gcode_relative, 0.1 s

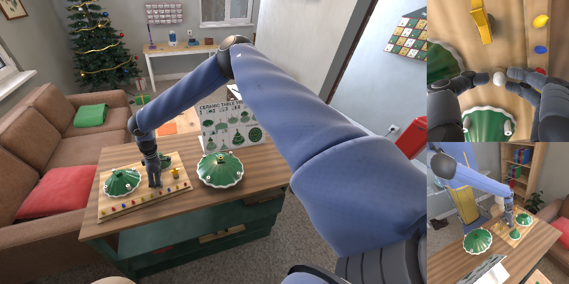R 779 7 29, 0 0 -100, -97 26 0, 30, tips 0 -27 159, 15 26 160, -15 26 160. Camera 137 -35 783, 70 -29 -65, -38 -92 0

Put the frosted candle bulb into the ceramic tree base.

G91 G1 X-0.4 Y0.0 Z-0.1 A0.0 B0.0 C0.0 S22.9
M100 (thumb) 0.0 2.5 0.0
M100 (index) 0.0 -2.7 -0.1
M100 (middle) 0.0 -2.7 -0.1
